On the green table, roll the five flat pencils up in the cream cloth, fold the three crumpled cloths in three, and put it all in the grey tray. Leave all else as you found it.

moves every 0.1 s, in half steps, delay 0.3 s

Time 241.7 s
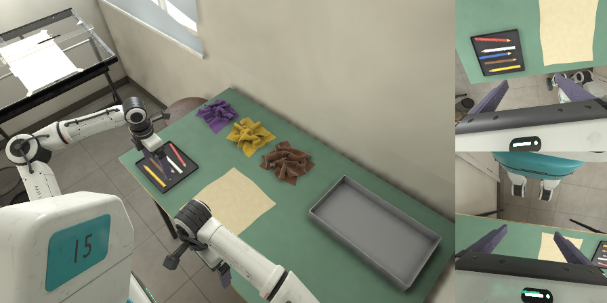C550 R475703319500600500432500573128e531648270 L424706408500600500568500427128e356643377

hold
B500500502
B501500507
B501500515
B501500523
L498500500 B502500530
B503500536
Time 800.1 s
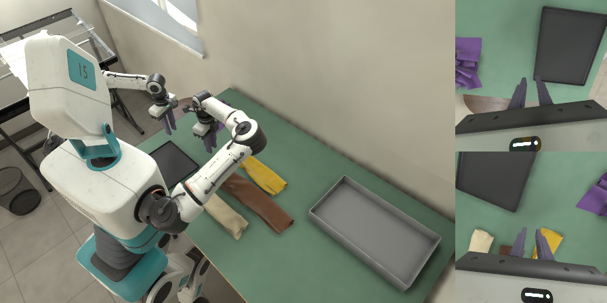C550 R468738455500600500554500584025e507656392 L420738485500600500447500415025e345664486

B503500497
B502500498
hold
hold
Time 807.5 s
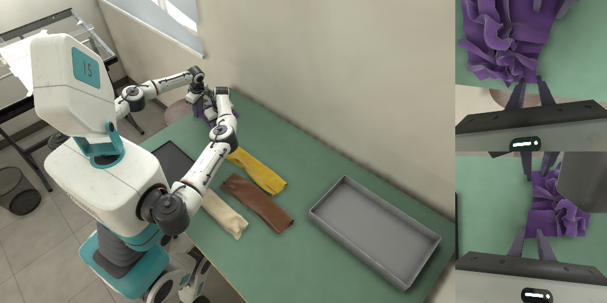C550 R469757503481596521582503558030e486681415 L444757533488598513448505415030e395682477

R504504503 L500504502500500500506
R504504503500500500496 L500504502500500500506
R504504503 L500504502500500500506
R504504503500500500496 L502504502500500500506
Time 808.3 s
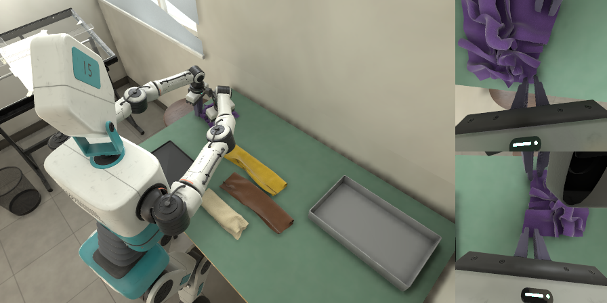C550 R470757504481596520581504559013e483682416 L444757533488599512448504414015e397683476

L500502502500500500506
R500504500500500500497 L500502502500500500506
L500502502500500500506
L500502502500500500506
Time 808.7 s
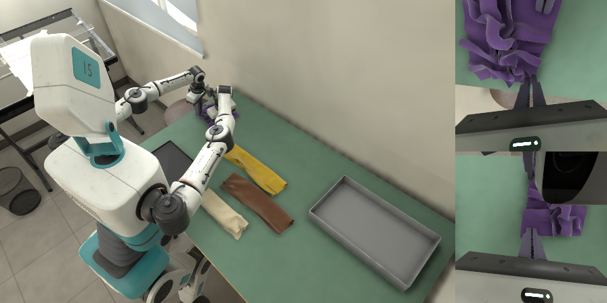C550 R471757505481596520581504558003e482683416 L445757534488598513448505414007e397683475

L500502500500500500506
L500502500500500500506
hold
R500502500498500500510
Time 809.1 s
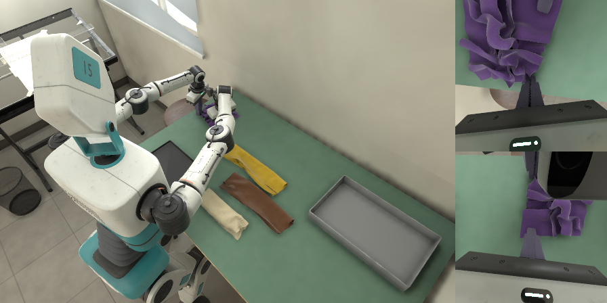C550 R471757505481596520581503558000e482682416 L445757534488598513448505415002e398683475

R500500500498500500506
R500496500500500500509 L496500498498502498500
R500492502 L494496499496504498500
R500490502500500500512 L490494499496504498500
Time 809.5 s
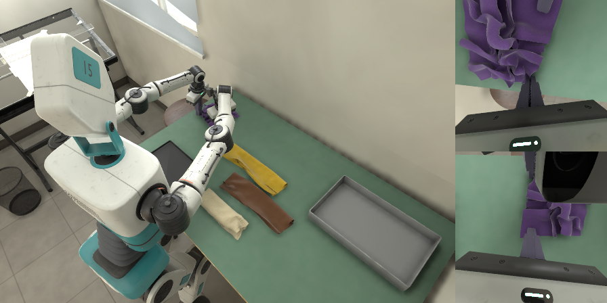C550 R471757505481596520581504558000e482683417 L445757534488598513448505415002e398683475

R498494498 L489492495496504497500
R498498496500500498507 L487490495495506495500
R498500496498500496500 L487490495493506495500
R497500494495500495508e492500501 L487490495494506497500e477484513
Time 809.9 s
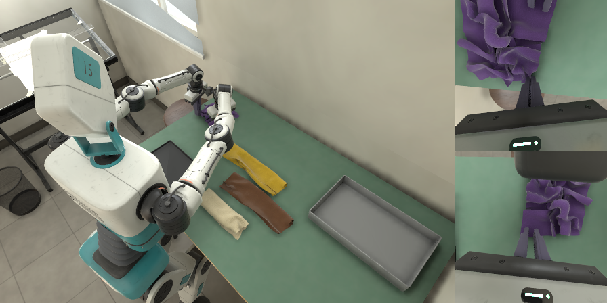C550 R471755505481596520581504558014e482682417 L443756534490599511446504416002e394682477

R497500490495500495500e498492500 L489490495494506497500
R495502489495500495505 L490492497496504497500
R495502493495500495500 L494494499498504498500
R493502493495500495500 L496498498498502498500
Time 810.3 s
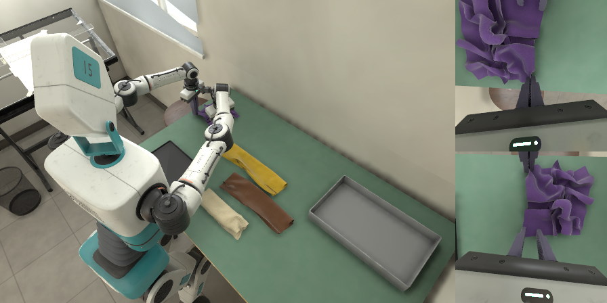C550 R471755503484597518581503558029e481681417 L440754533493600507442502418002e386679482

R497500494497500494500 L498498498
R500502496
R500504498
R500506498498500500503
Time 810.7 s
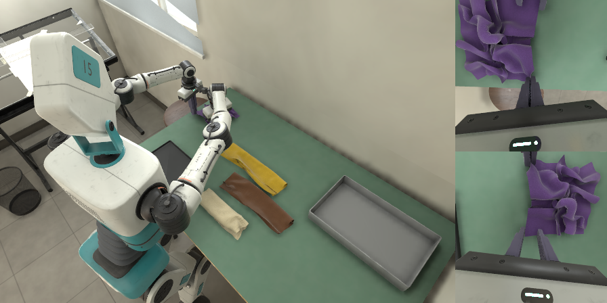C550 R470756502489598515582501558034e480680417 L439753532495600505441501420002e383677484

R500508500
R500508500500500500500
R500506500
R500504500
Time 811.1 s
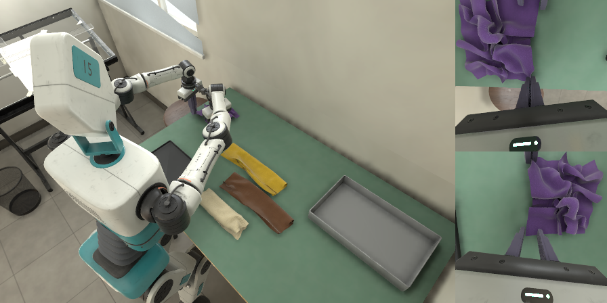C550 R470756501489598514581501558034e480680417 L439753532496600505441501420002e383677484

hold
hold
R502504502500500500495
hold
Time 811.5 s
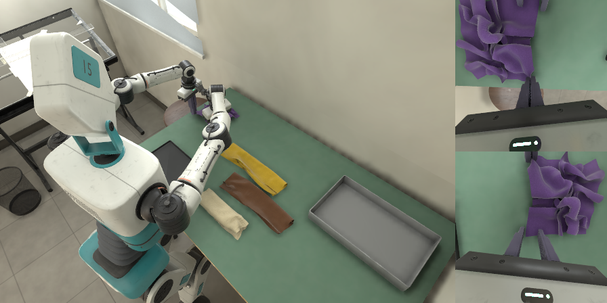C550 R469758501490598514581500558037e480680417 L439753532496600505441501420002e383677484

hold
R504504502
R502504502500500500496
hold
R502502502498500500496
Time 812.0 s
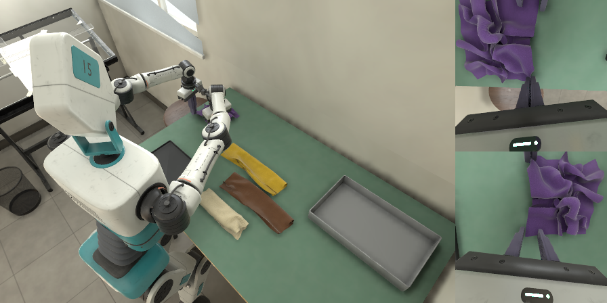C550 R470758502490598514582500558032e480681418 L439753532495600505441501420002e383677484

hold
R502504502500500500496
hold
R502502502500500500496
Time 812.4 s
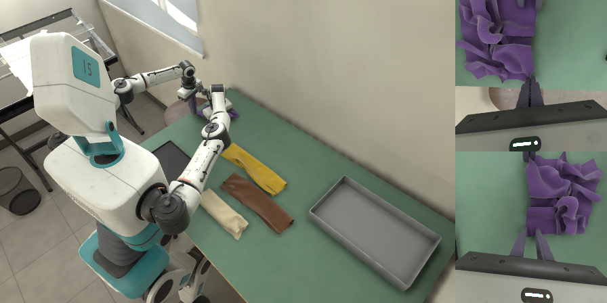C550 R470758502490599514582500558024e478681418 L439753532495600505441501420002e383677484

R504504502
R504504502500500500496
R506504503
R504502502500500500497
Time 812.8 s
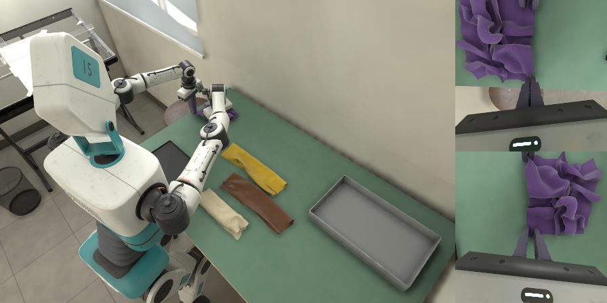C550 R471758502490599514581500558015e478681418 L439753532495600505441501420002e383677484

hold
R500504500500500500497
hold
hold
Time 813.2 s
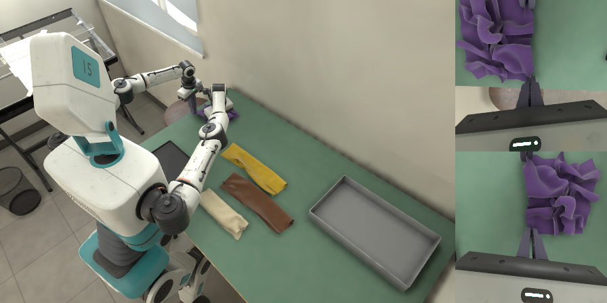C550 R471758503490598514581500558007e477682419 L439753532496600505441501420002e383677484

R502500500 L500500500500502500504
R502496498500500498500 L500496500
R500488496 L500490502502502498500
R497480494502498496500 L500486500502504496500
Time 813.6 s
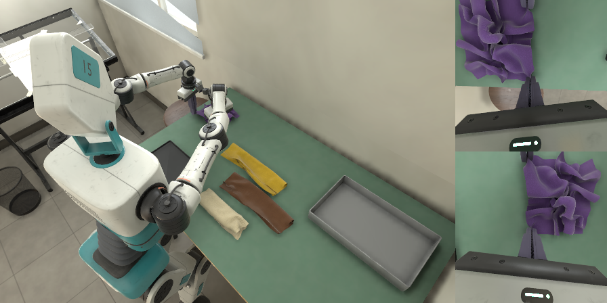C550 R471757503489598514581500558003e477682419 L439753532495600505440501420002e383677484

R499472492502496496500 L500484498503504496500
R497470490502496496500 L500482500503504496500
R499468490503498496500 L502478500503504496500
R499466490503496494500 L500476500503504494500
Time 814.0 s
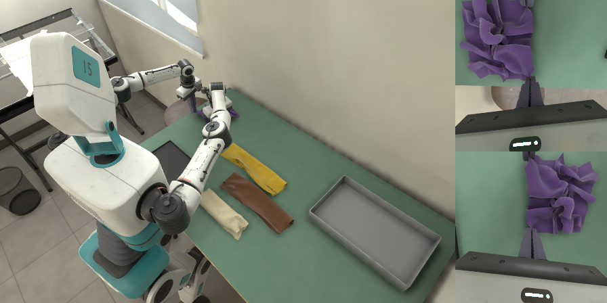C550 R471754502492599515581498559003e480679417 L439751532498600506439504421002e380676485

R501464492501496494500 L500474500503506494500
R503464494501498494500 L500474500503506494500
R503464494501498494500 L500472500503504494500
R507462493503496492500 L500466502505502493500
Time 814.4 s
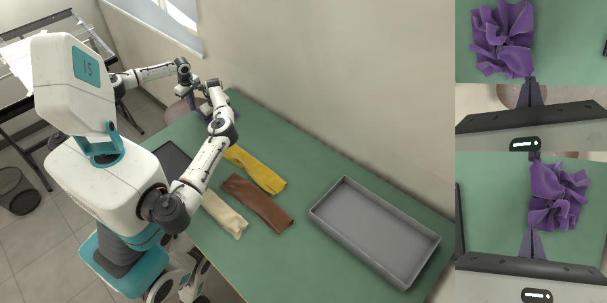C550 R471747500496598517579493561003e486672415 L439746532502600510436509423002e374673487

R509456495503496490500 L502460504505504491500
R511452495505498489500 L504456503505504491500
R513450494505498487500e504458483 L505450505507504489500
R515448494505496487500e500456486 L505446505507504489500e472474499
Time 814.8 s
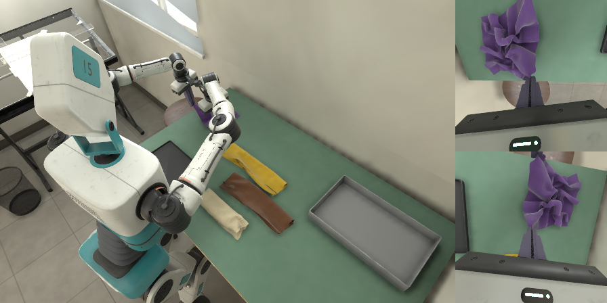C550 R472740498501598518577488562003e488666413 L439740533507599513435514425002e369670488

R513446494505498487500 L505444505507504489500
R515446494506498485500 L505444507507504489500
R518448496506498485500 L505448507509504489500
R518450496505498487500 L507446509509502489500
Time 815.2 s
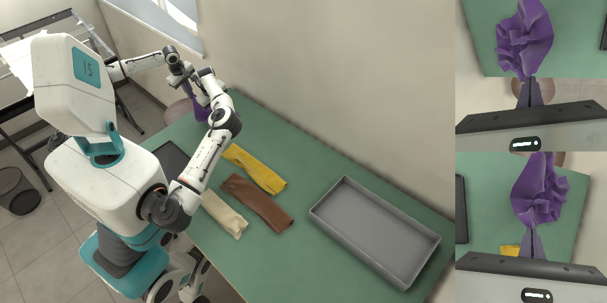C550 R475727497510597523574477564003e489657410 L440727534516597518434524429002e363665488

R516452496505500489500 L507450507507502491500
R516454496507500489500 L507454507507502491500
R516456496507500489500 L505456509509502491500e490480497
R516458498505500489500 L507458509509502493500
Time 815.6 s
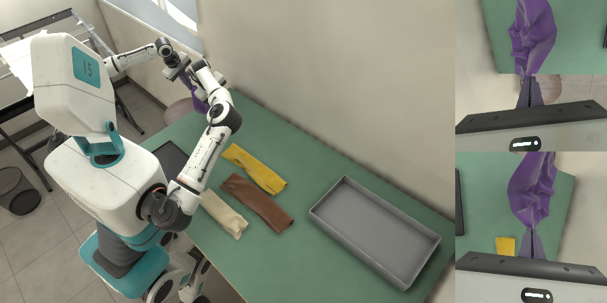C550 R479715496520594527570467563003e489650407 L442715535524594523435533432002e358661488

R518456498505500489500 L507456509509502493500
R520456500507500489500 L507456511509502491500
R522456499507500489500 L508456513509502491500
R522456499507500489500 L510456513509502491500
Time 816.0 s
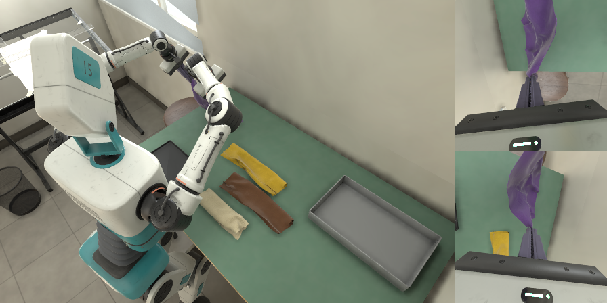C550 R482705495527591531567459561003e489644403 L443706537530591529436541436002e356657487

R520458500505500489500 L510456513509502493500
R520460500505502489500 L508460513509500493500
R520464500505502491500 L507464511507500493500
R518466500505500491500 L507468511507502493500
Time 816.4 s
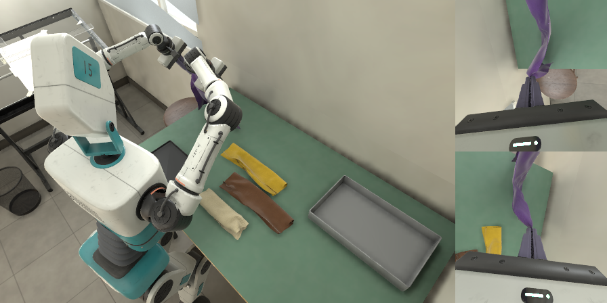C550 R487696495535587536563450559003e489639400 L445696540537587534438550440002e354655487

R514472500505500493500 L507470509505502493500e500486496
R512478501503500494500 L505476507505500495500
R510484501503500496500 L504484503
R506490501 L502492504502500498500
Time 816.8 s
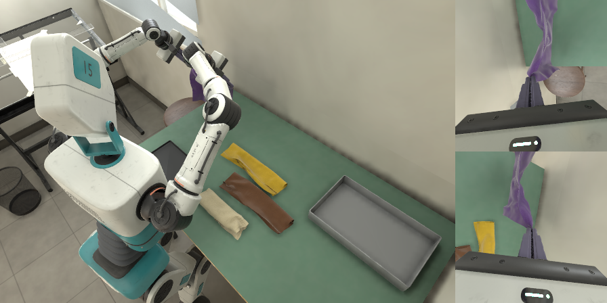C550 R491688495540583539560444557003e488636398 L447688543541583538440556443002e354653486

R502496500
L500498500
hold
hold
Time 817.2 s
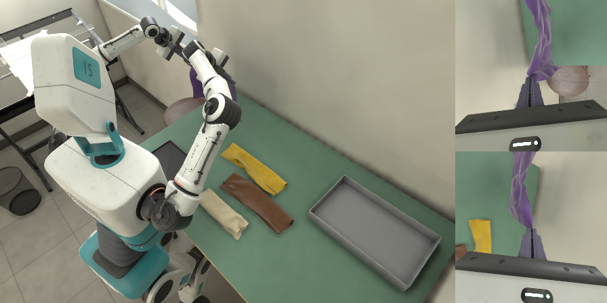C550 R493684495542581540559441556003e488634397 L447684544543581540441559444002e354651485

hold
hold
hold
hold
